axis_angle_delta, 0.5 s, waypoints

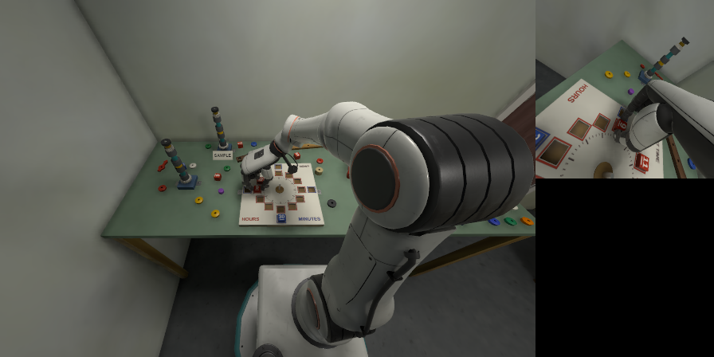R 465 200 821, 0 0 -100, 1 100 0, 13, tips 22 42 177, 22 90 178, 10 64 89, -15 61 79, -31 59 72. Base. Head 0 50. Camera 18 157 1410, 64 0 -77, 0 -100 0

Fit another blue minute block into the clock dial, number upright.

position: 0.0 0.0 0.1; gripper: 2.4; thumb: -0.1 -0.6 0.0; index: -0.1 0.7 0.0; middle: -0.1 -0.2 1.3; ring: 0.1 -0.4 1.1; little: 0.1 -0.4 1.0
base: 0.0 0.0 0.0
head: 0.1 0.0
